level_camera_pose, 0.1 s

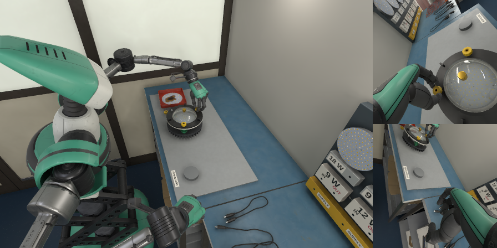R -13 650 290, 1 100 1, 50 -1 87, 30, tips 16 16 107, 16 78 107, 6 43 74, -10 40 66, -21 39 60. L 47 697 907, 0 100 2, -60 -1 80, 17, tips 16 -31 124, 24 -62 126, 6 -65 125, -10 -42 57, -22 -41 51. Base. Camera 1605, -1 67 74, 100 1 0
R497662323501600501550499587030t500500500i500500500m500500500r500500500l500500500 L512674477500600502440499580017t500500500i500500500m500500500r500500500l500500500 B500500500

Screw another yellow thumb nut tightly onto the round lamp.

Rt500499501i500501500 L512674478500600501485499599002t499488496i499509497m499506498l501500500
